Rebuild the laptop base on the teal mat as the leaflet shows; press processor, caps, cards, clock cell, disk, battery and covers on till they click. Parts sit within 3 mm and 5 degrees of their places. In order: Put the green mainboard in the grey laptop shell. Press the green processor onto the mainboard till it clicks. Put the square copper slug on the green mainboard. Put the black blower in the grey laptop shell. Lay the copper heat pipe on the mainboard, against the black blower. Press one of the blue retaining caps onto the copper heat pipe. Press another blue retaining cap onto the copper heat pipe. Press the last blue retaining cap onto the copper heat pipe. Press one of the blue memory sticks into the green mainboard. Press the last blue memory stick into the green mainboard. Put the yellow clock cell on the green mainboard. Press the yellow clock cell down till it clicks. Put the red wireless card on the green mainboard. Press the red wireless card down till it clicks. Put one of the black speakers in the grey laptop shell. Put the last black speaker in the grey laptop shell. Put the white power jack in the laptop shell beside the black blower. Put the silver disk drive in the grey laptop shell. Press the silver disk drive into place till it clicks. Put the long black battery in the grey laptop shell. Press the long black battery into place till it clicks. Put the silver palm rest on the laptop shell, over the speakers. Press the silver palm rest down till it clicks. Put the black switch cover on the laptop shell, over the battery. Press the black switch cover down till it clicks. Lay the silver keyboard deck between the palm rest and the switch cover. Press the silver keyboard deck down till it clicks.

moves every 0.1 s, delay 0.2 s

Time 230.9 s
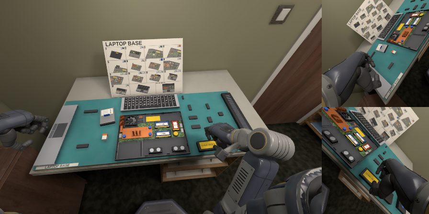C549 R552626311501600500464500593013t517527606i517566608m506543574r490540566l478539560e549634242 L404596300500600500467500406013t517473607i518434608m507456574r490460566l479461559e379573206

R529495503500496500500e542494500
R535491504500495500500e550490503
R534480505501495500500
R526469505501495500500
R519461505500496500500
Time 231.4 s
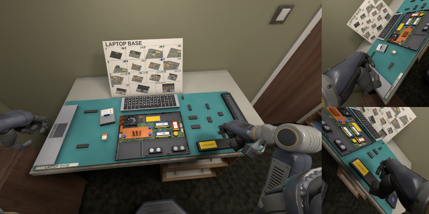C549 R568622313500600500457500590013t517527606i517566608m506543574r490540566l478539560e577629242 L404596301500600500466500406013t517473607i518434608m507456574r490460566l479461559e379573206

R514459506500497501500e554466519
R512461506500497500500e550461511
R511465504500497500500e544459504
R509474502e529469501
R506483501500499501500e515483502
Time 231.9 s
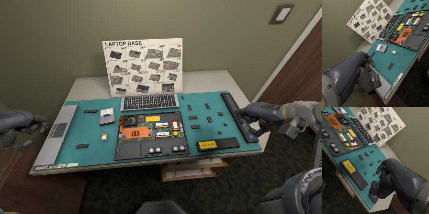C549 R576601316500600500451500587013t517527606i517566608m506543574r490540566l478539560e606609250 L404596301500600500467500406013t517473607i518434608m507456574r490460566l479461559e379573206

R503492500
R501497500500499500500
hold
hold
L505504502500498500500t500502500i499497500e499510506
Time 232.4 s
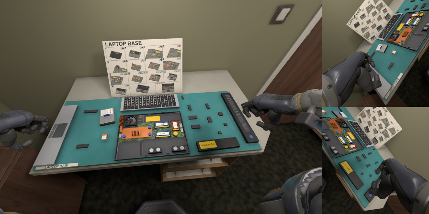C549 R578596317500600500449500586013t517527606i517566608m506543574r490540566l478539560e610604251 L404596301500600500467500406013t517473607i518434608m507456574r490460566l479461559e379573206

L512509507500496500500t500505500i499495500e498518512
L521518515501492500500e497514518
L530526521501489500500
L537531525500486500500
L540533528500485500500
